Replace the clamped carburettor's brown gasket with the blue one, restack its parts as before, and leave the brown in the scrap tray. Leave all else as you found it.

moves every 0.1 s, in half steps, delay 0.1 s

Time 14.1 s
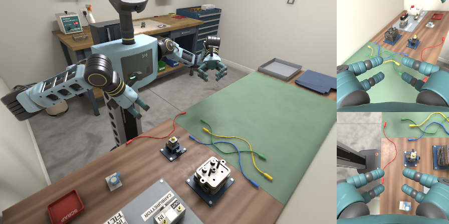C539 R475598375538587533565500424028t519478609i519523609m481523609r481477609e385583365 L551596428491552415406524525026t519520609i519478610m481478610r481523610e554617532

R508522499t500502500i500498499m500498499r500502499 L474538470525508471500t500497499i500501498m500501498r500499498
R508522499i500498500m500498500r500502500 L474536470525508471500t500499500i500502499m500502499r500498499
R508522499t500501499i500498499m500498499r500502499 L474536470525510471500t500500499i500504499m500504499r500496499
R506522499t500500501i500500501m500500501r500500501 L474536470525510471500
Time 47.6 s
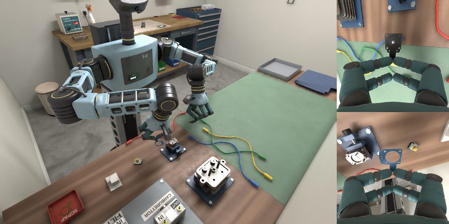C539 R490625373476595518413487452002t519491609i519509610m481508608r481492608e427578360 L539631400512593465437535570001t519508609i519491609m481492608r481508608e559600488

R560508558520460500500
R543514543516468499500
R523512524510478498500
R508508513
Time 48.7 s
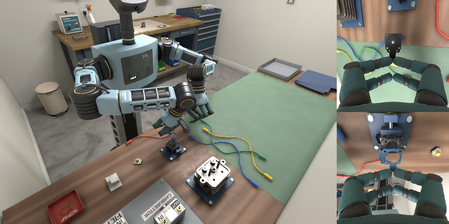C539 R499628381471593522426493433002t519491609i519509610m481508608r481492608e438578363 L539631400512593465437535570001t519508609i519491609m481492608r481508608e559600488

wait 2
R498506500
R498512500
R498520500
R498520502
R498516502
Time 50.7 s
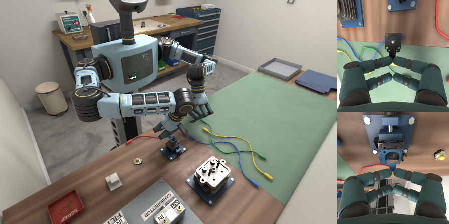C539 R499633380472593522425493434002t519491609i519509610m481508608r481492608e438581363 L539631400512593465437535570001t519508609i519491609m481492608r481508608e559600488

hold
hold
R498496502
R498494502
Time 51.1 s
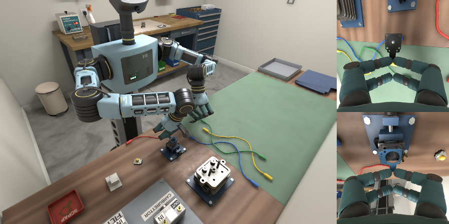C539 R499633381472593522425493434002t519491609i519509610m481508608r481492608e438581363 L539631400512593465437535570001t519508609i519491609m481492608r481508608e559600488

R498492502
R498492502
hold
hold
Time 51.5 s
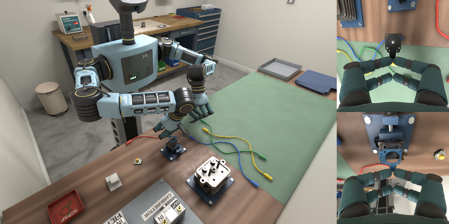C539 R499632381472593522425493434002t519491609i519509610m481508608r481492608e438580363 L539631400512593465437535570001t519508609i519491609m481492608r481508608e559600488

hold
hold
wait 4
R500500500500500502500
R500502500
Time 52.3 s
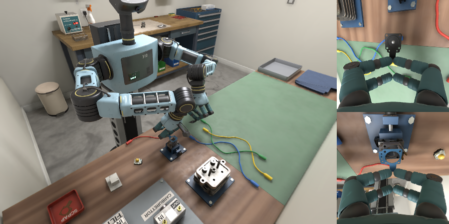C539 R499632381471593522425493434002t519491609i519509610m481508608r481492608e438580363 L539631400512593465437535570001t519508609i519491609m481492608r481508608e559600488

R500504500
R498504502
R498504502
hold
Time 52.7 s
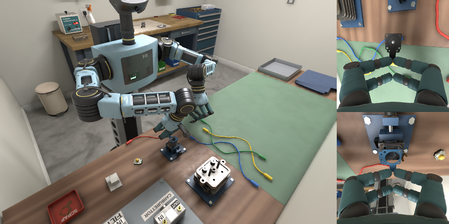C539 R499632381471593522425492434002t519491609i519509610m481508608r481492608e439581363 L539631400512593465437535570001t519508609i519491609m481492608r481508608e559600488

hold
hold
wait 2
R498504500
R498508500
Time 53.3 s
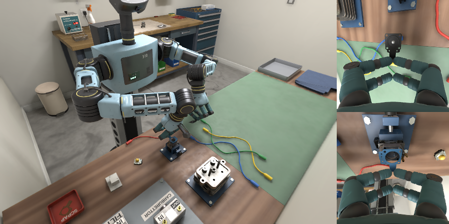C539 R499633381471593522425492434002t519491609i519509610m481508608r481492608e439581363 L539631400512593465437535570001t519508609i519491609m481492608r481508608e559600488

R498512502
R498512502
hold
Ri500499499
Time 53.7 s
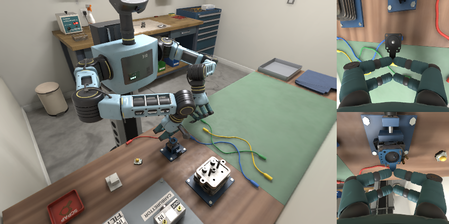C539 R499635381471593522425492434002t519491609i519509610m481508608r481492608e439582363 L539631400512593465437535570001t519508609i519491609m481492608r481508608e559600488

hold
Rt500499500i500501500m500501500r500499500
Rt500496500i500504500m500504500r500496500
Rm500505500r500496500
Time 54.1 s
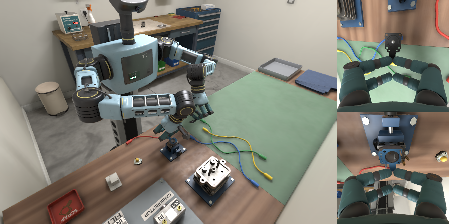C539 R499635381471593522425492434003t519490609i519509609m481508608r481491609e439582363 L539631400512593465437535570001t519508609i519491609m481492608r481508608e559600488

hold
Rr500498500
hold
hold
R498486502501498496500t500493500i500507499m500507500r500493500
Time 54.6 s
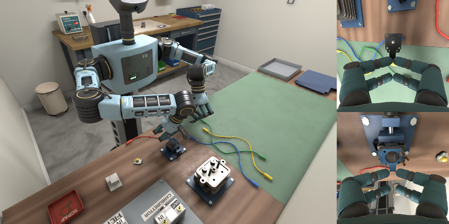C539 R499635381471593522425492434010t519487609i519513610m481513609r481487609e439582363 L539631400512593465437535570001t519508609i519491609m481492608r481508608e559600488

R498474500500494492500
R493460495499488482500t500495500
R486458488497480472500i500502500 L496498501
R473466477495474464500 L488498492504500501500
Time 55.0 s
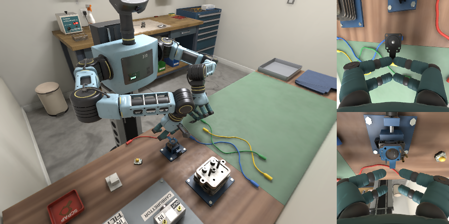C539 R499631380475594521427496431023t519481609i519519609m481519609r481481609e435580362 L539631400512593465437535570001t519508609i519491609m481492608r481508608e559600488

R461482467495472460500 L476498480511500502500
R453494456493470461500 L456498459520500507500
R450502450493470461500 L438496442526502509500
R448504449491470461500 L426496432533500512500
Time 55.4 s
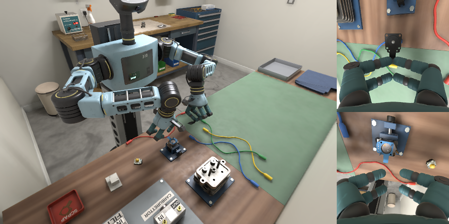C539 R494628375492598516439508421023t519481609i519519609m481520609r481481609e420580359 L535631397510595471436529572001t519508609i519491609m481492608r481508608e556598479

R448506449489470461500 L420496430535500514500
R448506449485470462500 L418496430537500513500
R448506449483470463500 L420498434535500512500
R450510452483470464500 L439508448530502511500
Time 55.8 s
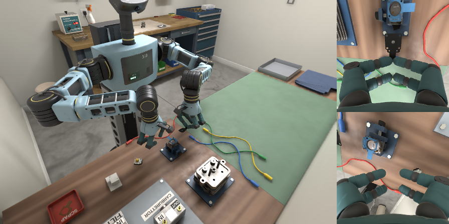C539 R486630366511599510455514412023t519481609i519519609m481520609r481481609e402583360 L523631385503599490435509576001t519508609i519491609m481492608r481508608e541593460

R453514456481472465500 L460518469522500508500
R460522461481472465500 L481518485513500506500
R467530467479472465500 L493510497
R475540476477472466500
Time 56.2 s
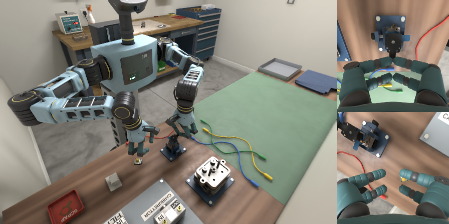C539 R479632358529596504472513405023t519481609i519519609m481520609r481481609e386585365 L517633380498600503435497576001t519508609i519491609m481492608r481508608e531590453

R481548485475472466500
R486548492476476470500
R492544500479480475500
R494530503
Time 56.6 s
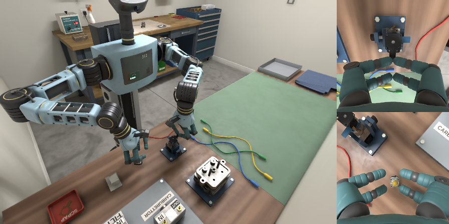C539 R477639355545589498488504401023t519481609i519519609m481520609r481481609e376587370 L517633380498600503435496576001t519508609i519491609m481492608r481508608e531590453

R498516502492494491500
hold
hold
hold
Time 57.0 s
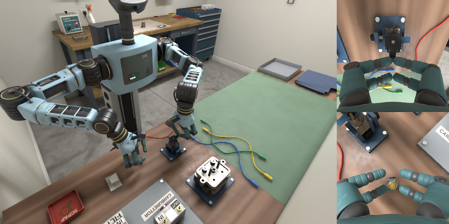C539 R477642355550587496492500400023t519481609i519519609m481520609r481481609e375587371 L517633380498600503435496576001t519508609i519491609m481492608r481508608e531590453

hold
hold
hold
R501498504
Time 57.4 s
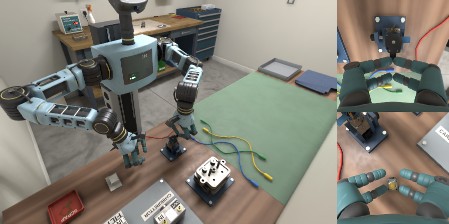C539 R477642355550587496492500400023t519481609i519519609m481520609r481481609e375587371 L517633380498600503435496576000t519508609i519492609m481492608r481508608e531590453

hold
hold
hold
hold
hold
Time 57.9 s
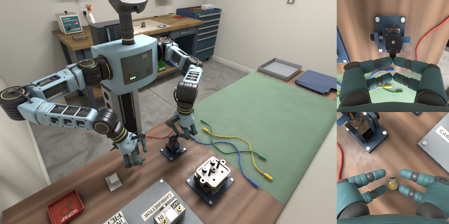C539 R477642355550587496492500400023t519481609i519519609m481520609r481481609e375587371 L517633380498600503435496576000t519508609i519492609m481492608r481508608e531590453

hold
R500504502 L499500504498500498500
R500510502 L498502502495500497500
R501518504 L500502502493500495500
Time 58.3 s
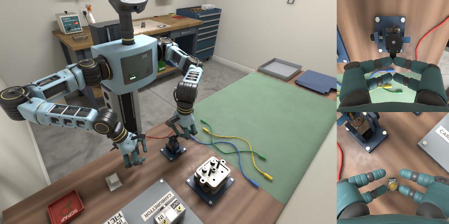C539 R477643355550587496492500400023t519481609i519519609m481520609r481481609e375587371 L517633380499600502435497576000t519508609i519492609m481492608r481508608e532591453

R501522504 L500504502493500493500
R501524504
R501520504 L501504504
R500514502 L501504504
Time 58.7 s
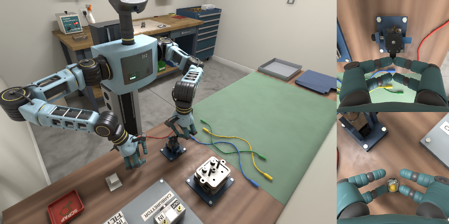C539 R477647355550587496492500400023t519481609i519519609m481520609r481481609e375587371 L517634380502600499435502576000t519508609i519492609m481492608r481508608e533591454

L501504504
hold
hold
hold
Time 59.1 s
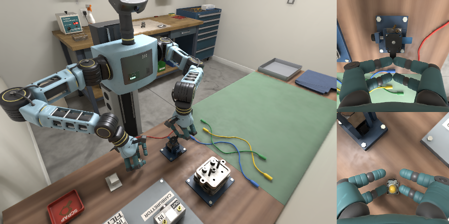C539 R477648355550587496492500400023t519481609i519519609m481520609r481481609e375588371 L517635380502600499435502576000t519508609i519492609m481492608r481508608e533591454

R499498504
hold
hold
hold
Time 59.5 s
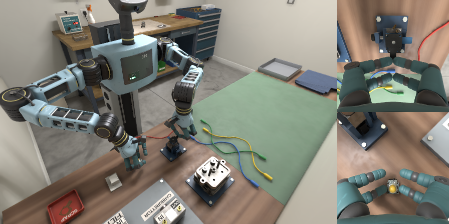C539 R477648355550587496492500400023t519481609i519519609m481520609r481481609e375588371 L517635380502600499435502576000t519508609i519492609m481492608r481508608e533592454

L498504502
Rt500505500i500495500m500495500r500505500 L498508502
L500512502
Rt500505500i500495500 L501512504
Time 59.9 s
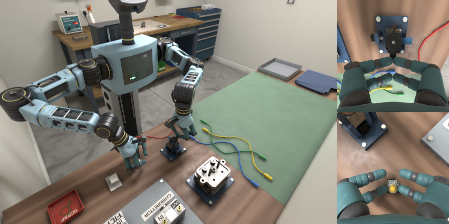C539 R477648355550587496492500400016t519484609i519516609m481517609r481484609e375588371 L517636380502600499435502576000t519508609i519492609m481492608r481508608e533592454

Rt500505500i500495500m500495500r500505500
Rt500505500i500495500m500501500r500499500
Rt500505500i500495500m500501500r500500499 Lt500501500i500499500m500499501r500501501
Rt500505500i500495500m500500499r500500499 Lt500503500i500497500m500497501r500503501
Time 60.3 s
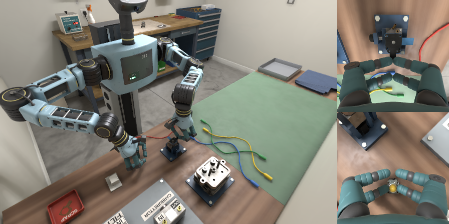C539 R477648355550587496492500400003t519491609i519510609m481516609r481484609e375588371 L517637380502600499435502576001t519508609i519491609m481492609r481508609e533593454

Rt500505500i500495500 Lt500505500i500495500m500495501r500505501
Rt500504500i500495500
Rt500500499i500499500m500498500r500501500
Rt500500499r500502499
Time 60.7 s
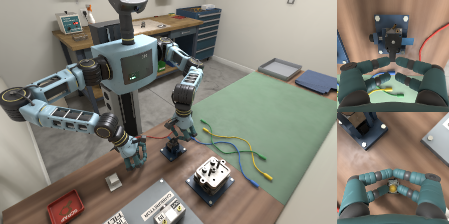C539 R477648355550587496492500400000t519494609i519507610m481516609r481484609e375588371 L517637380502600499435502576009t519513609i519487609m481487609r481513609e533593454

Rt500501500i500499499m500499500r500501500
Rt500502500i500498499
hold
hold
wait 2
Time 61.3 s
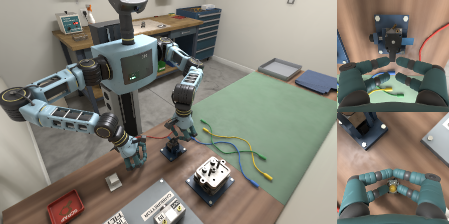C539 R477648355550587496492500400000t519494609i519507610m481516609r481484609e375588371 L517637380502600499435502576010t519513609i519487609m481487609r481513609e533593454

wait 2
Rt500501499m500499499r500501499 L500488502498500500500t500508500i500492500m500492500r500508500
Ri500497499m500498499r500502499 L501476504496500499500t500517505i500483505m500483505r500517505
Ri500497498 L507454515487500496500e528496519
Rt500502499 L518440531476502492500e556500540
L537442558468502490500e586510569
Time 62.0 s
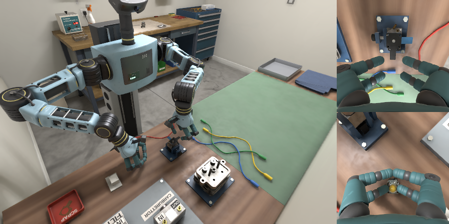C539 R477648355550587496492500400000t519494609i519507609m481516609r481484609e375588371 L517633380503600496435505576039t519528613i519473613m481473614r481527614e537592457

R501492504 L554452583463500489500e604520601
R501474504500494500500 L568464601463500489500
R501452506500486500500 L571470609463500489500
R506426509500474500500t500501499 L569474607465500488500
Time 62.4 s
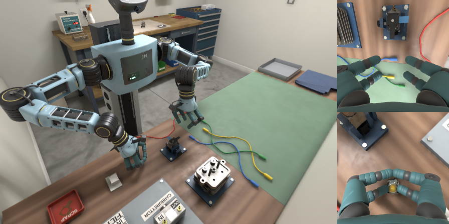C539 R477646356550587497494500400000t519494609i519507609m481516609r481484609e375587371 L525625391509597476437524573043t519530614i519470614m481470614r481530614e553595474

R515406514498464502500i500498499 L561476598467500488500
R533404524498456502500 L549482578474500491500
R553412533500450502500t500501499e560486462 L535488557482500493500e523506567
R575434543500448500500i500499498 L523494534e512508544
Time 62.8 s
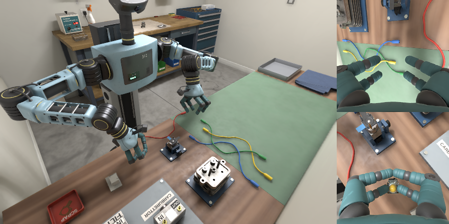C539 R480633358549587506512500401000t519494609i519507610m481516609r481484609e379586368 L535622405515590459438540568044t519530614i519470614m481470614r481530614e562597492

R595454549500448500500
R611472559500448500500
R622486565500448500500
R622496565502450498500
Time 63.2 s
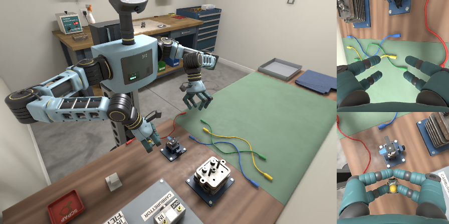C539 R494626366545587519539500408000t519494609i519507609m481516609r481484609e396583361 L537621408516589457439543567044t519530614i519470614m481470614r481530614e562598495

R613504560502452498500
R582514546501462496500i500498499
R548522530499472496500
R521522514499484496500
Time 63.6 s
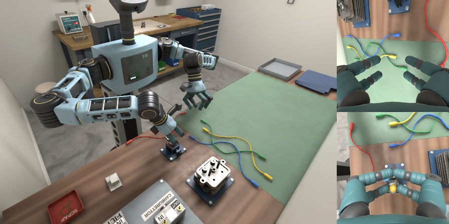C539 R511627375538587531562501422000t519494609i519507609m481516609r481484609e413584359 L537621408516589458439543567044t519530614i519470614m481470614r481530614e562598495

R505514505500492498500
hold
hold
hold
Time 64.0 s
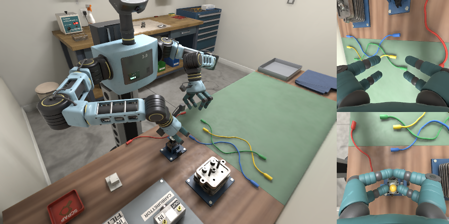C539 R512629375538587533565500424000t519494609i519507609m481516609r481484609e415585358 L537621408516589457439543567044t519530614i519470614m481470614r481530614e562598495

hold
R498498502
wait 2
R498498500500500498500
hold
R496502501502500498500
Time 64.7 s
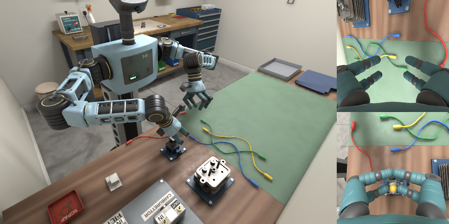C539 R512629375539586533565500424000t519494609i519507609m481516609r481484609e414585358 L537621408516589458439543567044t519530614i519470614m481470614r481530614e562598495

hold
R498504502
R498504502
hold
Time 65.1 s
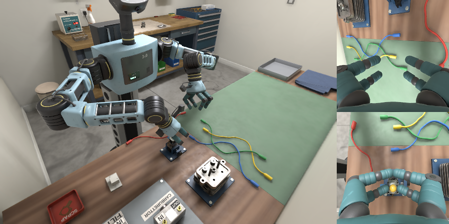C539 R512630375539586533565500424000t519494609i519507609m481516609r481484609e414586358 L537621408516589458439543567044t519530614i519470614m481470614r481530614e562598495

R498502502
hold
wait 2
R500504502
R500508502
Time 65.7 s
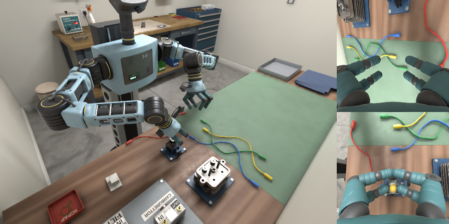C539 R512630375539586533565500424000t519494609i519507609m481516609r481484609e414586358 L537621408516589458439543567044t519530614i519470614m481470614r481530614e562598495

R500512502
R500512502
hold
Rt500500499
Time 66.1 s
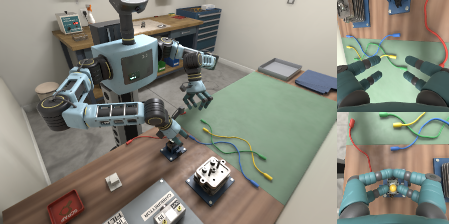C539 R512632375539586533565500424000t519494609i519507609m481516609r481484609e414586359 L537621408516589458439543567044t519530614i519470614m481470614r481530614e562598495

Rt500497500i500502500m500499499r500501499
Rt500490500i500508500m500502499r500498499
Rt500487500i500512500m500504500r500496500
R498500502i500511500
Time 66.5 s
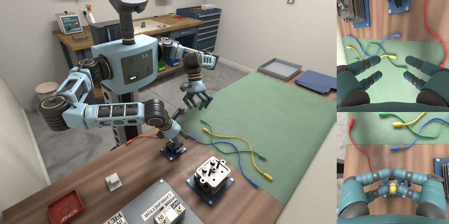C539 R512632375539586533565500424012t519485609i519513609m481517609r481483609e414587358 L537621408516589458439543567044t519530614i519470614m481470614r481530614e562598495

Rt500495500i500506500
hold
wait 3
R500488502t500491504i500509504m500509504r500491504
R498476502t500489505i500511505m500511505r500489505
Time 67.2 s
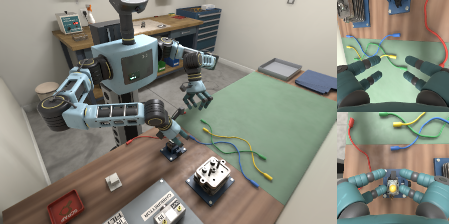C539 R512632375539586533565500424023t519480609i519519609m481520609r481480609e414587359 L537621408516589458439543567044t519530614i519470614m481470614r481530614e562598495

R494454501
R484438501t500496502
R459428500
R433428498
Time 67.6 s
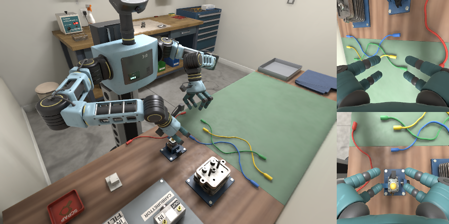C539 R510624375539586533565500424044t519470614i519530614m481530614r481470614e412584359 L537621408516589457439543567044t519530614i519470614m481470614r481530614e562598495

R414438498
R410448499500500500500
R425462500
R445472500
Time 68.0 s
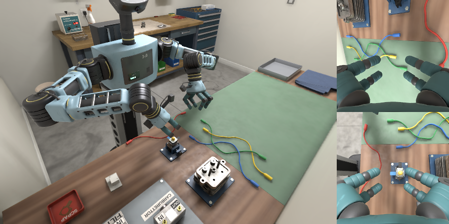C539 R497615374540586533564499423044t519470614i519530614m481530614r481470614e400582360 L537621408516589457439543567044t519530614i519470614m481470614r481530614e562598495

hold
hold
R494496503
hold
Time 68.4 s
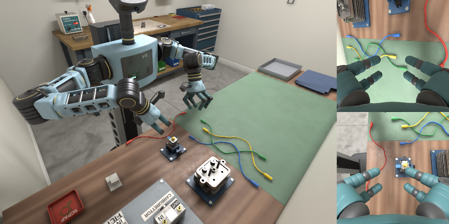C539 R493614374540586533564500424044t519470614i519530614m481530614r481470614e397582361 L537621408516589458439543567044t519530614i519470614m481470614r481530614e562598495

hold
hold
hold
hold
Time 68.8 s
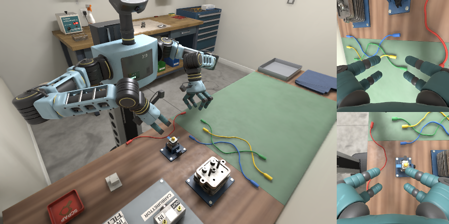C539 R493613374539586533565500424044t519470614i519530614m481530614r481470614e397582361 L537621408516589458439543567044t519530614i519470614m481470614r481530614e562598495

hold
hold
hold
hold
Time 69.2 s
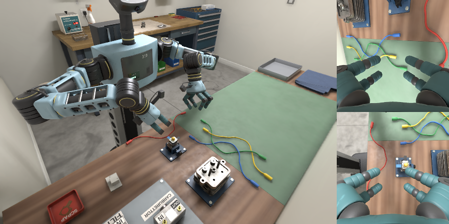C539 R493613374539586533565500424044t519470614i519530614m481530614r481470614e397582361 L537621408516589458439543567044t519530614i519470614m481470614r481530614e562598495

done
